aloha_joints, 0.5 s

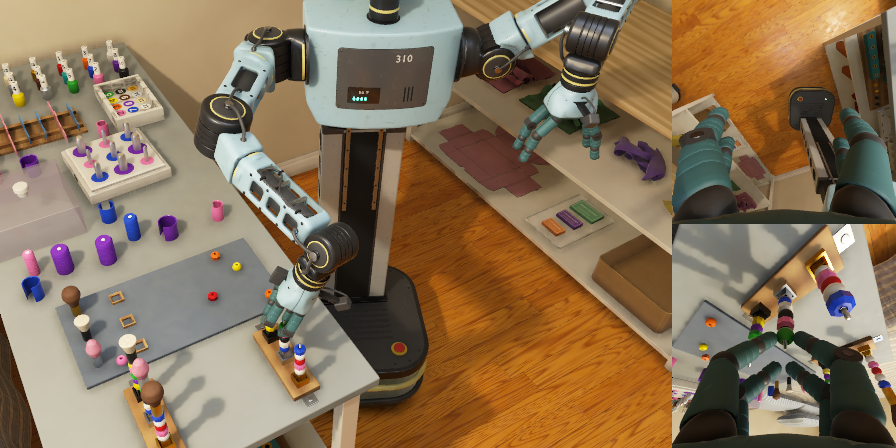R joints 93 24 -107 66 85 -98 55, 555 -242 126, -11 -41 -91, 97 -24 -1, 15, tips 19 -14 131, 19 17 132, -19 9 129, -19 -11 129. L joints -9 130 30 112 -47 90 -54, 386 277 361, 0 0 -100, 0 -100 0, 112, tips 19 66 131, 19 -66 131, -19 -66 131, -19 66 131. Torso joints 697. Base. Camera 1333 -246 1076, -73 10 -68, 10 99 4
[-0.157, 2.263, 0.528, 1.953, -0.827, 1.565, -0.944, 1.00, 0.019, 0.066, 0.131, 0.019, -0.066, 0.131, -0.019, -0.066, 0.131, -0.019, 0.066, 0.131, 1.624, 0.419, -1.865, 1.146, 1.480, -1.704, 0.961, 0.14, 0.019, -0.014, 0.131, 0.019, 0.017, 0.132, -0.019, 0.009, 0.129, -0.019, -0.011, 0.129, 0.697, 0.000, 0.000, 0.000]

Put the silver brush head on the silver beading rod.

[-0.157, 2.263, 0.528, 1.953, -0.827, 1.565, -0.944, 1.00, 0.019, 0.066, 0.131, 0.019, -0.066, 0.131, -0.019, -0.066, 0.131, -0.019, 0.066, 0.131, 1.621, 0.417, -1.865, 1.145, 1.479, -1.701, 0.962, 0.24, 0.019, -0.022, 0.131, 0.019, 0.022, 0.131, -0.019, 0.020, 0.130, -0.019, -0.020, 0.131, 0.697, 0.000, 0.000, 0.000]
